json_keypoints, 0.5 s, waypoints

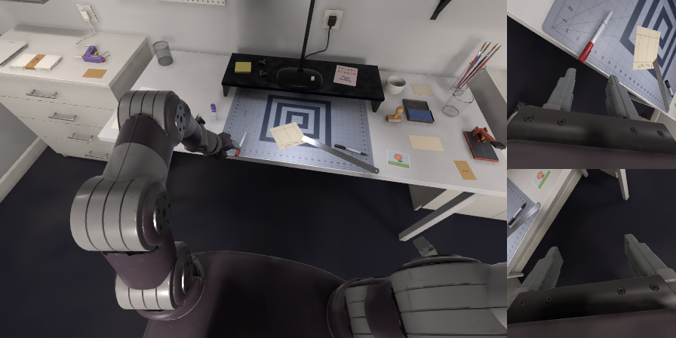R 235 -416 156, 64 -23 -73, -61 -74 -30, 94. L 536 188 98, 53 -26 -81, 28 -84 46, 47. Camera 11 11 786, 55 9 -83, 17 -99 0
{"right": {"points": [158.1, -387.7, 243.8, 269.6, -373.8, 172.9, 200.2, -457.6, 139.0]}, "left": {"points": [472.8, 220.0, 194.6, 545.5, 160.1, 113.0, 526.4, 216.4, 82.2]}}

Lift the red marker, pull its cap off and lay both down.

{"right": {"points": [157.4, -387.6, 243.9, 269.0, -373.6, 173.1, 199.6, -457.5, 139.2]}, "left": {"points": [496.8, 206.9, 178.0, 564.9, 154.6, 88.8, 563.7, 213.8, 74.1]}}
